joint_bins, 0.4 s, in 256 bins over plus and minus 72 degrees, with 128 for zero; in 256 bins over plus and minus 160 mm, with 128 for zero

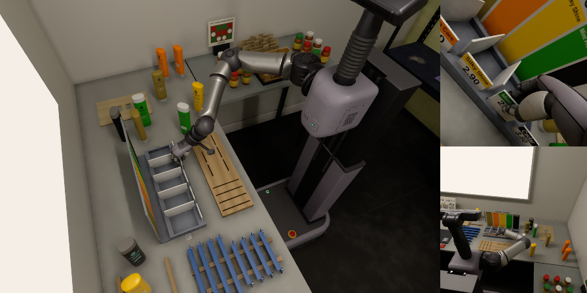R joints 84 48 75 98 -141 -55 70, 577 -153 41, 7 -10 -99, 100 2 7, 0, tips 12 35 104, 20 45 105, 5 45 105, -8 36 47. Torso joints 809. Base. Camera 677 472 955, -24 -55 -80, -92 39 1

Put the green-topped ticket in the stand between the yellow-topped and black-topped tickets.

127 129 128 128 129 130 128 0 128 128 128 128 128 128 128 128 128 128 128 128 128 128 128 128
